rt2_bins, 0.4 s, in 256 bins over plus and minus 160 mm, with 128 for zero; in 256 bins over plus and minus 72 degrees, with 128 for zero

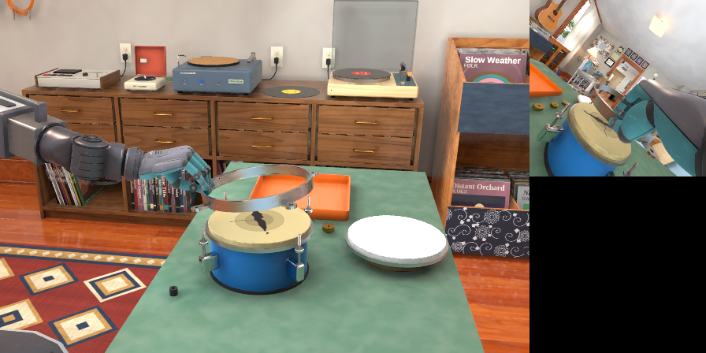R 655 -386 177, 66 -10 -74, 73 -12 67, 0, tips 17 40 120, 20 58 122, 4 51 122, -12 50 118, -27 59 107. Base. Camera 504 -1436 592, 24 91 -35, 97 -25 0

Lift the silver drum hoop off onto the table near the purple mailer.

0 125 121 143 128 128 128 255 128 128 128 128 128 128 128 128 128 128 128 128 128 128 128 128 128 128
